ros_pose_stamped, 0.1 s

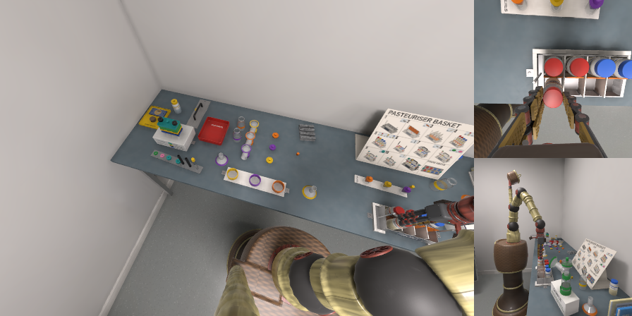R 358 -437 135, 0 0 -100, 8 -100 0, 35. Base. Camera 37 205 896, 45 15 -88, 30 -95 0
pose: {position: {x: 0.3578, y: -0.4368, z: 0.1350}, orientation: {x: -0.999, y: -0.041, z: -0.001, w: 0.000}}
gripper: {position: 0.0352}
base: {forward: 0.0000, left: 0.0000, turn_left: 0.000}

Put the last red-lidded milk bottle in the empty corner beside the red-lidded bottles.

pose: {position: {x: 0.3576, y: -0.4370, z: 0.1293}, orientation: {x: -0.999, y: -0.041, z: -0.001, w: 0.000}}
gripper: {position: 0.0308}
